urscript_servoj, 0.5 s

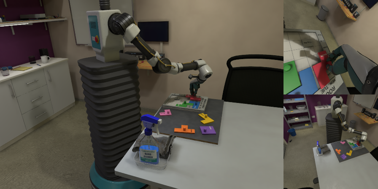R joints 30 19 57 54 -85 -84, 492 -299 61, -2 1 -100, 31 95 1, 7, tips 15 33 124, 23 55 125, 6 55 125, -10 43 56, -22 42 51. Torso joints 444. Base. Camera -603 -1260 664, 51 77 -38, 82 -57 -5
servoj([0.5212, 0.3391, 0.9968, 0.9418, -1.4880, -1.4703])
rq_move(237)
set_thumb([0.015, 0.033, 0.124])
set_index([0.023, 0.055, 0.125])
set_middle([0.006, 0.055, 0.125])
set_ring([-0.010, 0.043, 0.056])
set_little([-0.022, 0.042, 0.051])
set_torso([0.444])
set_base([0.000, 0.000, 0.0000])

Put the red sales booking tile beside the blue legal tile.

servoj([0.4993, 0.3391, 1.0239, 0.9285, -1.4671, -1.4273])
rq_move(255)
set_thumb([0.016, 0.043, 0.121])
set_index([0.022, 0.049, 0.124])
set_middle([0.006, 0.051, 0.124])
set_ring([-0.010, 0.044, 0.055])
set_base([0.000, 0.000, 0.0001])
